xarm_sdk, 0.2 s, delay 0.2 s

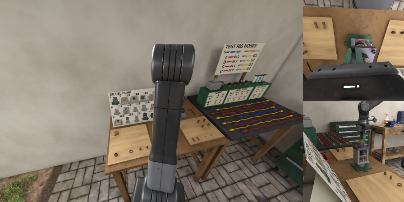R 473 -80 160, 0 0 -100, -48 88 0, 11. Base. Camera -80 11 700, 83 11 -55, 13 -99 0
arm.set_servo_cartesian([473.0, -79.7, 160.1, 179.9, -0.1, -151.5])
arm.set_gripper_position(88)
base.move(0.0, 0.0, 0.0)

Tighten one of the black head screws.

arm.set_servo_cartesian([472.7, -79.7, 160.6, 179.8, -0.1, -156.4])
arm.set_gripper_position(204)
base.move(-0.2, 0.1, 0.0)
